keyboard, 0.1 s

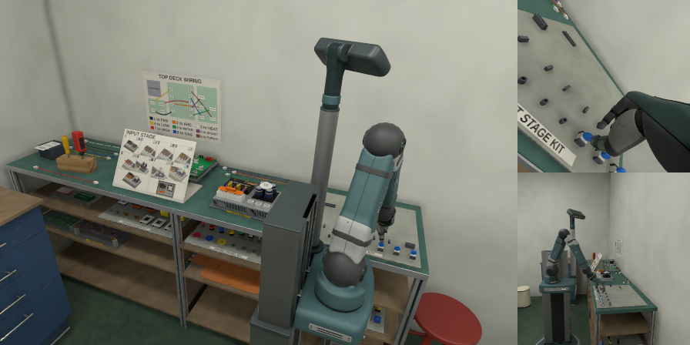R 520 794 1038, 22 98 -1, 39 -8 92, 6, tips 15 31 124, 15 62 125, 6 44 75. Base. Camera 867, 2 45 89, 100 -4 0

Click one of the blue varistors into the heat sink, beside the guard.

> f8 s1 l1
